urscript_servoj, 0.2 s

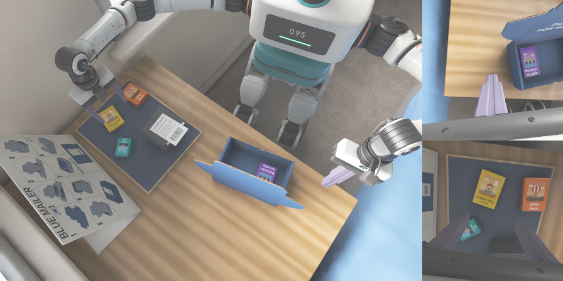R joints 102 54 -90 55 -89 102 -72, 538 -490 126, 0 1 -100, -96 29 0, 92. L joints 101 56 -80 103 -84 89 -132, 501 239 161, 24 -17 -95, -3 -98 17, 0. Torso joints 238. Base. Camera 778 39 932, -31 -19 -93, -42 91 -5
servoj([1.7765, 0.9423, -1.5668, 0.9666, -1.5586, 1.7805, -1.2546]) # right
rq_move(71) # right
servoj([1.7561, 0.9785, -1.4043, 1.8001, -1.4608, 1.5618, -2.3053]) # left
rq_move(255) # left
set_torso([0.238])
set_base([0.000, 0.000, 0.0000])

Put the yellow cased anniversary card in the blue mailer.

servoj([1.7521, 0.9196, -1.5740, 0.8034, -1.5883, 1.7460, -1.2594]) # right
